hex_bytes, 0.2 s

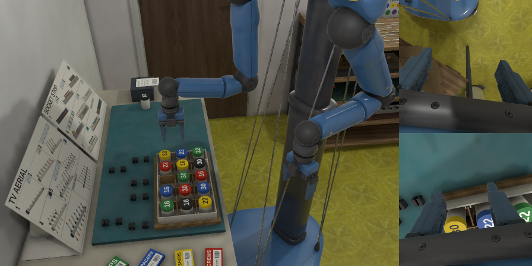R -133 935 1167, 1 100 -1, 100 -1 5, 62. L 298 925 875, 0 100 0, 54 0 -84, 94. Base. Camera 1042, -2 62 78, 100 3 0

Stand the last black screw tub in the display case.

A786F37FC80E7FDA5F57A800800800800800800000800800800
